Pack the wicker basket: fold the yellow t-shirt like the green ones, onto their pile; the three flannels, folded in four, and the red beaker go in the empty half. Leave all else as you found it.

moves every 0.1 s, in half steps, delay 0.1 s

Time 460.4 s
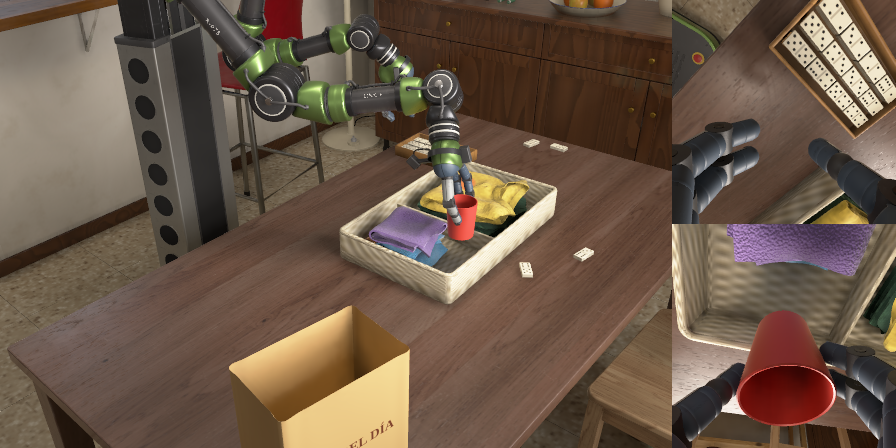C530 R553678562526596490536500593051t500466645i512534646m488535647e462627606 L534678696511599492599488498036t500527645i512474646m488474647e430641728

R494544501
R494544503
R496544502
R496544502
R496544500
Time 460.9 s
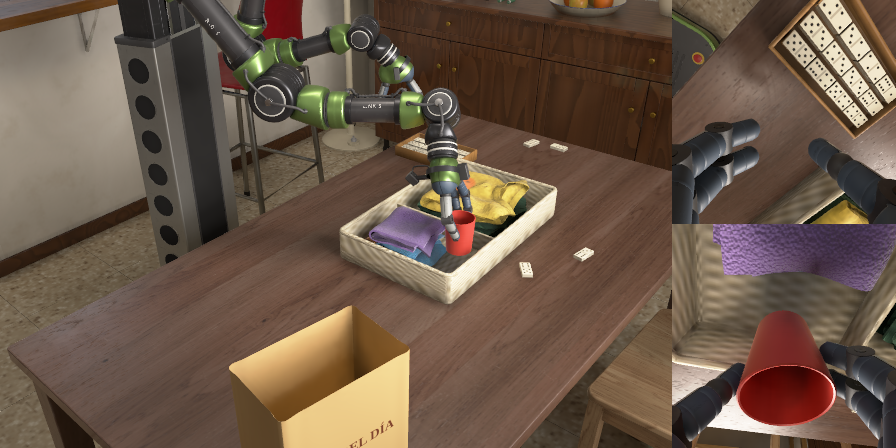C530 R553687563526596490536500593051t500466645i512534646m488535647e461628606 L534678696511599492599488498036t500527645i512474646m488474647e430641728

R496542500
R496536500
R498528500
R498520502
R498514502
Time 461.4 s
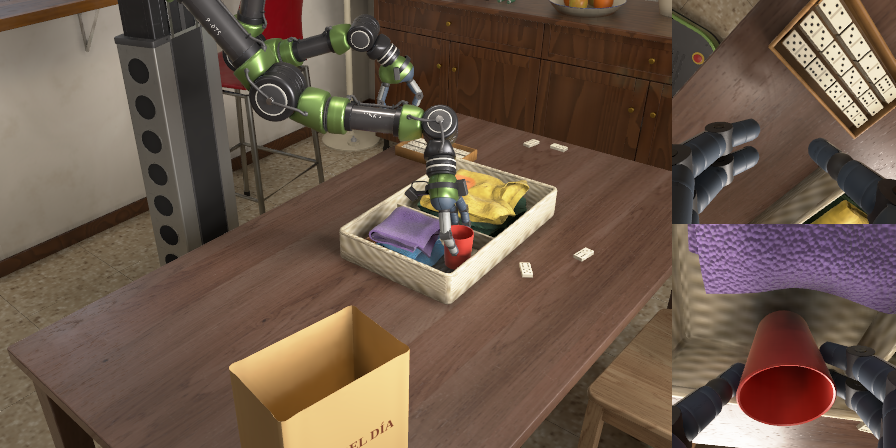C530 R552696563525596490536500593051t500466645i512534646m488535647e462627606 L534678696511599492599488498036t500527645i512474646m488474647e430641728

R498510500
R498508500
R498508500
R498508500
R500506500
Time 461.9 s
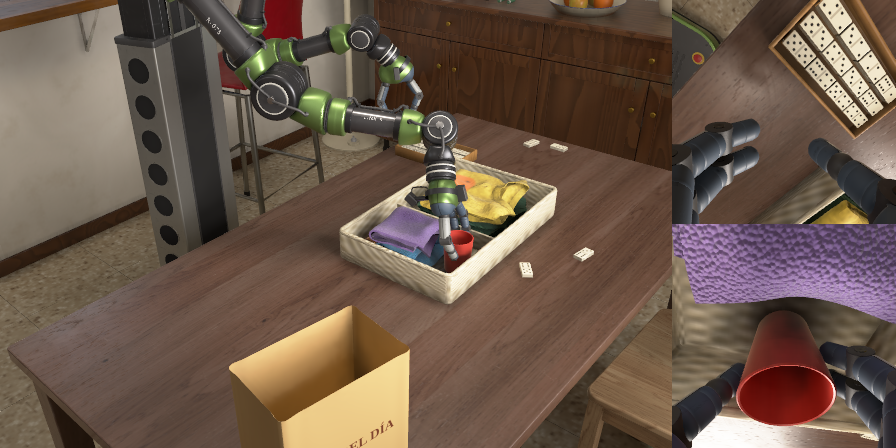C530 R553699563526596490536500593051t500466645i512534646m488535647e463627606 L534678696511599492599488498036t500527645i512474646m488474647e430641728

R500504500
R498504500
hold
hold
hold
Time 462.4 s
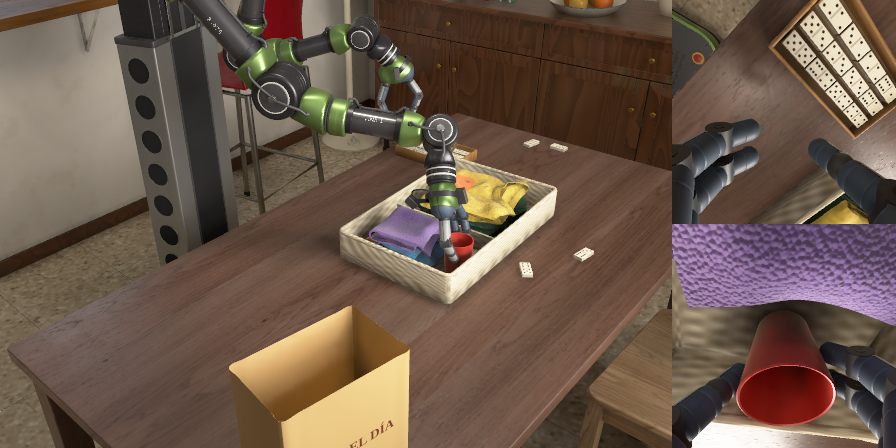C530 R553700563526596490536500593051t500466645i512534646m488535647e463626606 L534678696511599492599488498036t500527645i512474646m488474647e430641728

hold
hold
R498500500
hold
R498502500
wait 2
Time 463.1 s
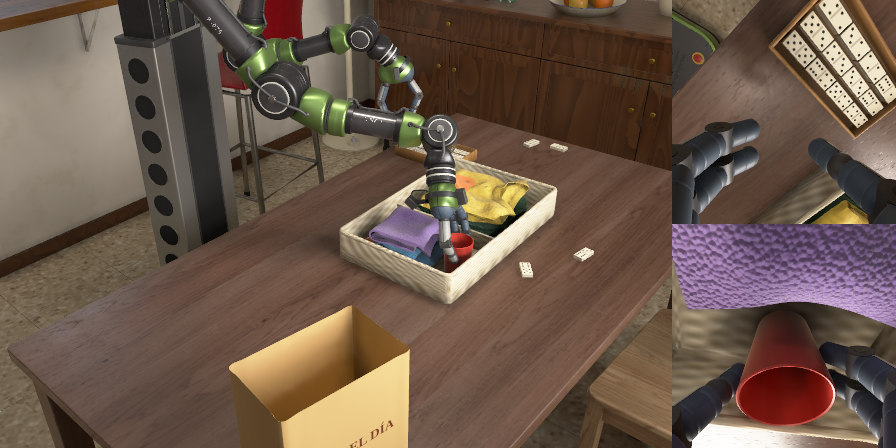C530 R553700563526596490536500593051t500466645i512534646m488535647e463626606 L534678696511599492599488498036t500527645i512474646m488474647e430641728

hold
Rt500503500i500497500m500497500
Rt500501500i500500501m500500501
Rt500499500i500502500m500502500
Rt500497500i500503500m500503500
Rt500496500i500504500m500504500
Rt500492500i500508500m500507500
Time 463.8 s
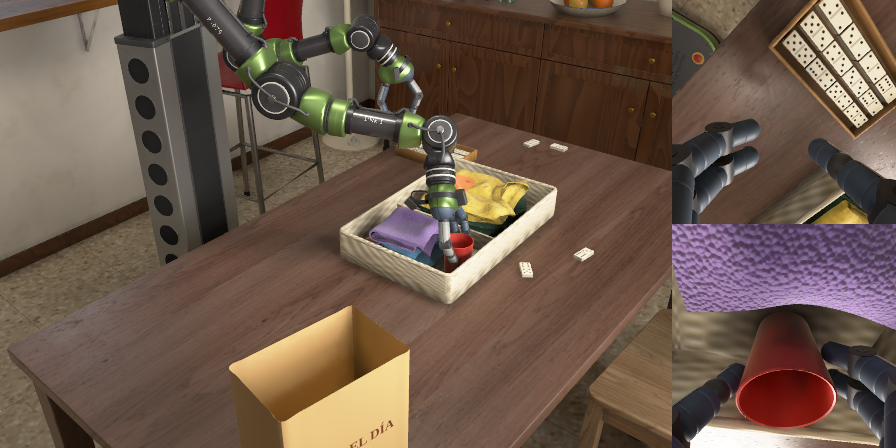C530 R553701563526596490536500593056t500464645i512536647m488537647e463626606 L534678696511599492599488498036t500527645i512474646m488474647e430641728

Rt500490500i500509500m500508500
R498496500
hold
hold
hold
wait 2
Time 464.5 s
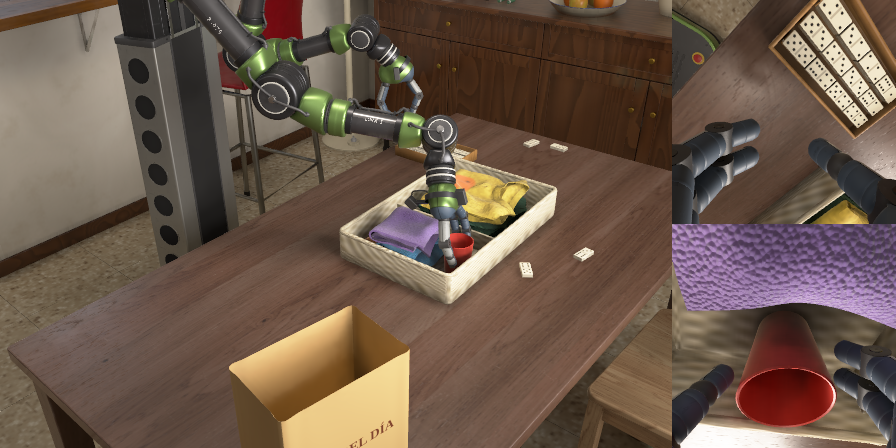C530 R553701563526596490536500593075t500453645i512546647m488545647e463626606 L534678696511599492599488498036t500527645i512474646m488474647e430641728

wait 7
R498490500
R498482500
R498468502
R498456502
R498444500
R498436500
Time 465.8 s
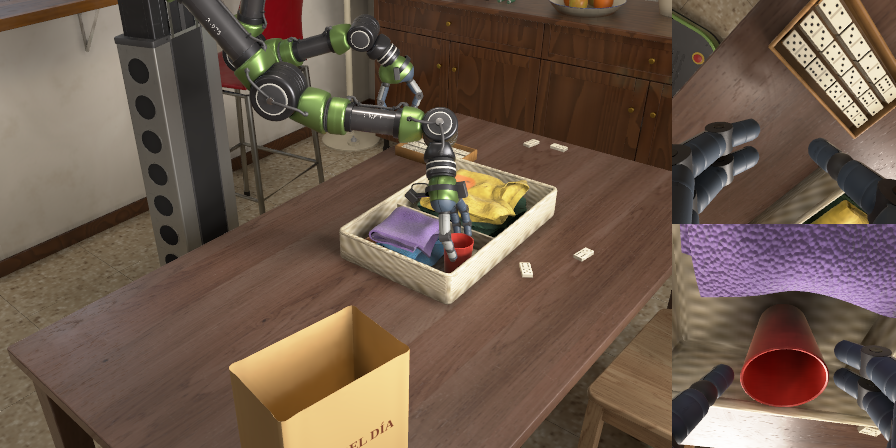C530 R553695563526596490536500593075t500453645i512546647m488545647e462627606 L534678696511599492599488498036t500527645i512474646m488474647e430641728

R496432500
R494430503
R486430503
R480430506
R474432506
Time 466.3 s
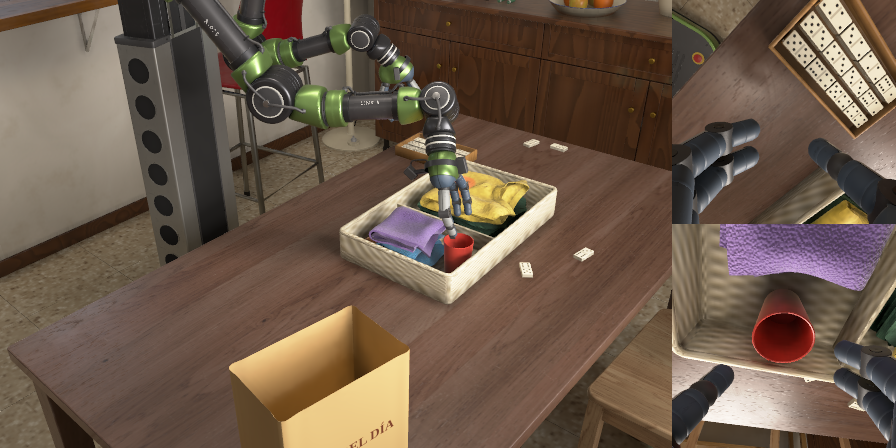C530 R552682563526596490536500593075t500453645i512546647m488545647e460628607 L534678696511599492599488498036t500527645i512474646m488474647e430641728

R471436509
R467442509500498500500
R467450507500496500500
R472466505
hold
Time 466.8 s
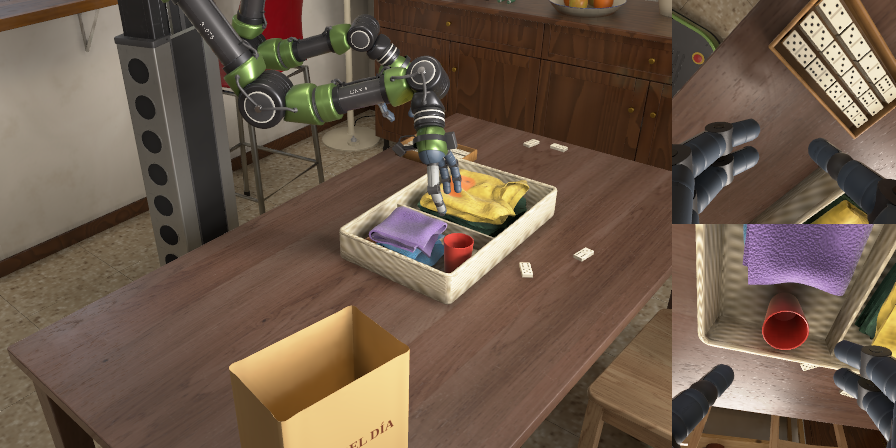C530 R545669565526596490535500594075t500453645i512546647m488545647e455632608 L534678696511599492599488498036t500527645i512474646m488474647e430641728

hold
hold
hold
R482484504500498500500
R466470505500496498500
R448460507500494498500
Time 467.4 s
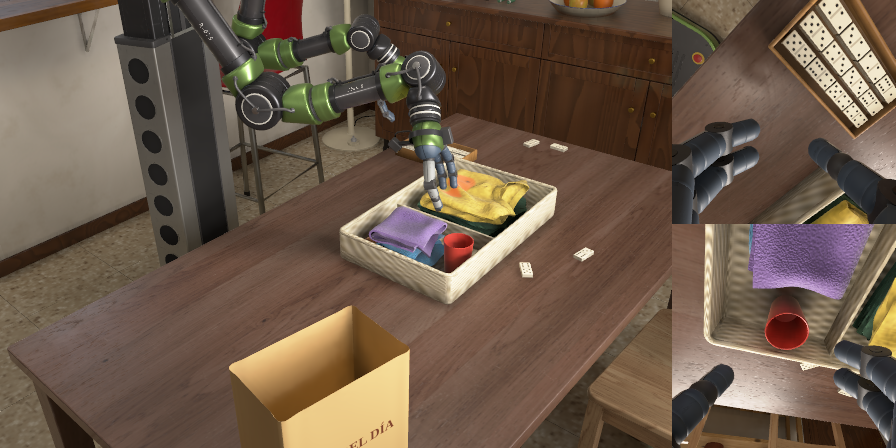C530 R544668565526596491534500594075t500453645i512546647m488545647e454633608 L534678695511599492599488498036t500527645i512474646m488474647e430641728

R442458507500494498500
R436460508500494500500
R434462508500494500500
R432464506500492500500
R432468506
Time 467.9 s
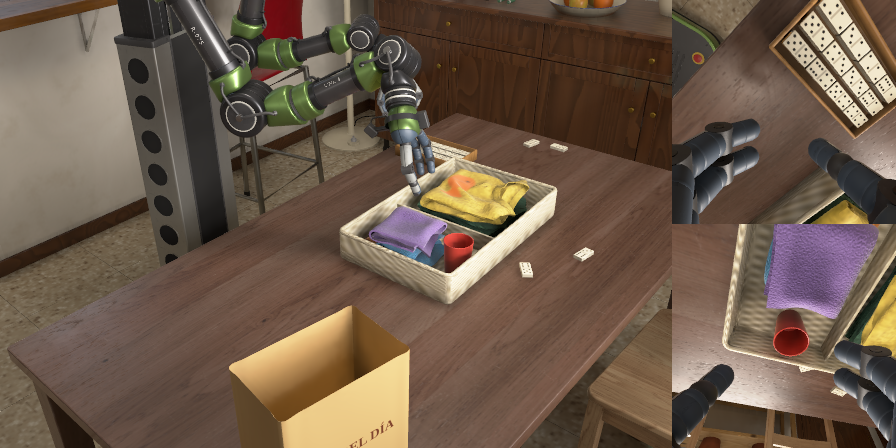C530 R532659567527596492530500595075t500453645i512546647m488545647e445637610 L534678696511599492599488498036t500527645i512474646m488474647e430641728

R432472506500492500500
R432474508500494500500
R432476508498492498500
R432478508498492500500
R432480506498490500500
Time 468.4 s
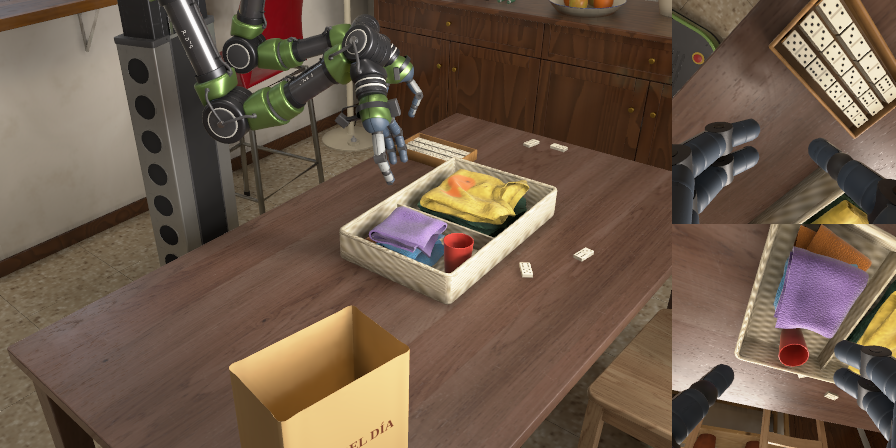C530 R518654568529596493525500597075t500453645i512546647m488545647e435641612 L534678695511599492599488498036t500527645i512474646m488474647e430641728

R434482506498490500500
R434482506498490500500
R432484508498490500500
R430484509500490500500
R430486509500490498500
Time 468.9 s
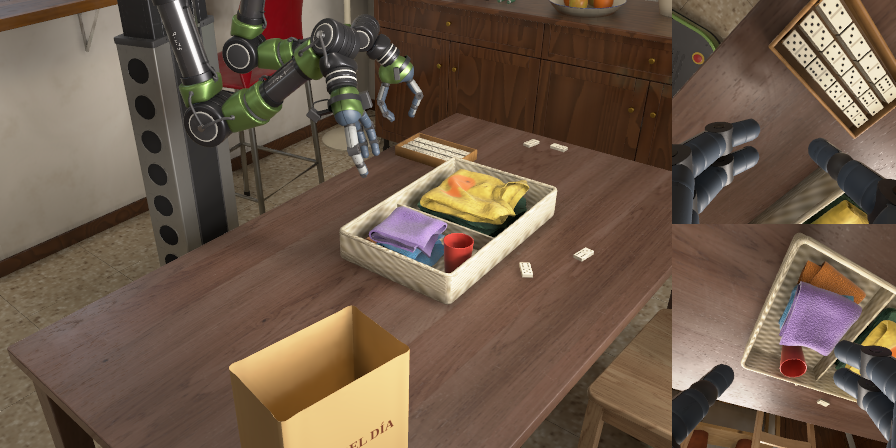C530 R505650570529595493518502598075t500453645i512546647m488545647e425644614 L534678695511599492599488498036t500527645i512474646m488474647e430641728

R430488507498490498500
R430490507498490498500
R434492506498492500500
R440494506498492500500
R452496506
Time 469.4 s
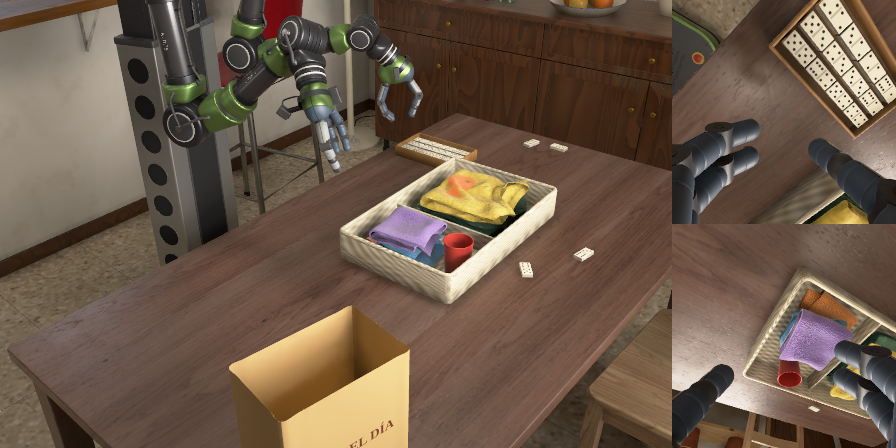C530 R491648571531595494511502599075t500453645i512546647m488545647e412646618 L534678695511599492599488498036t500527645i512474646m488474647e431641728

R462496504500496500500
hold
R488500501500498500500
hold
hold
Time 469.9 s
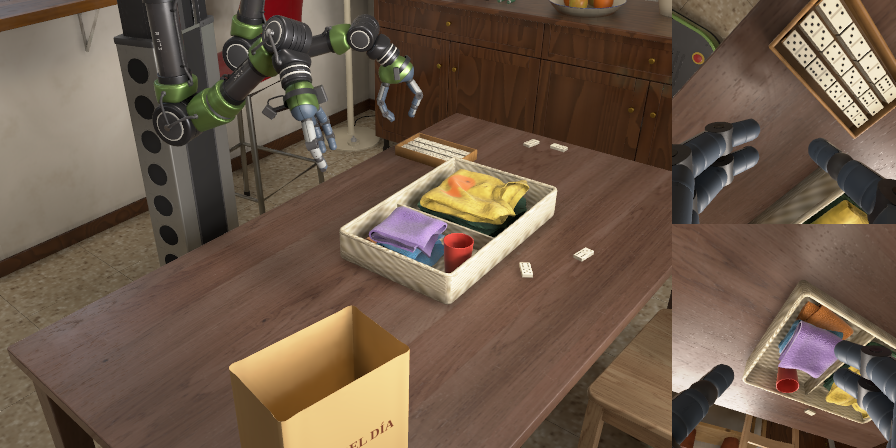C530 R486648572531595495509503600075t500453645i512546647m488545647e406646621 L534678695511599492599488498036t500527645i512474646m488474647e431642728

hold
hold
hold
hold
hold
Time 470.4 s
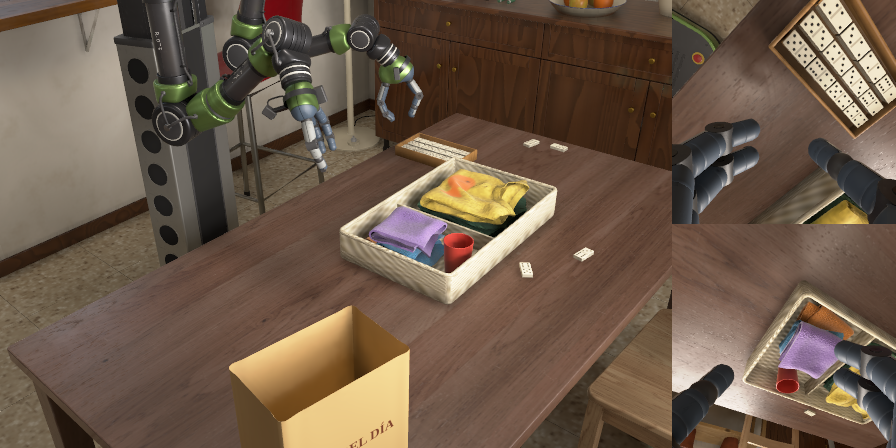C530 R486648572531595495508503600075t500453645i512546647m488545647e406646621 L534678695511599492599488498036t500527645i512474646m488474647e431642728

hold
hold
hold
hold
hold
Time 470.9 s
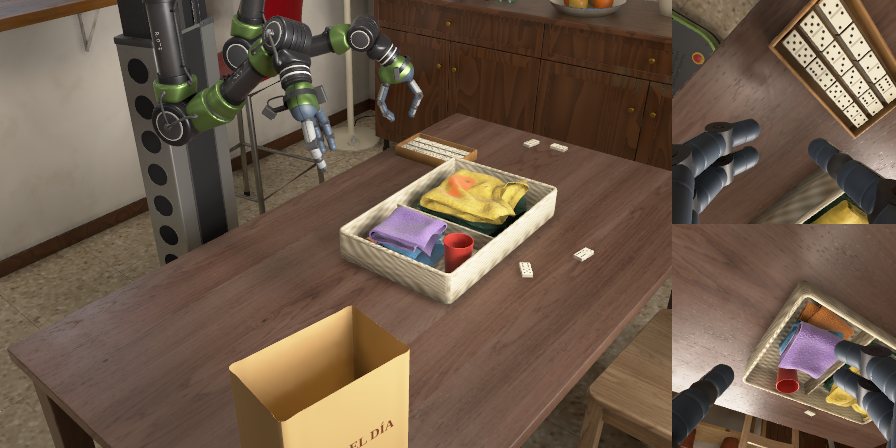C530 R486648572531595495508503600075t500453645i512546647m488545647e406646621 L534678695511599492599488498036t500527645i512474646m488474647e431642728

done
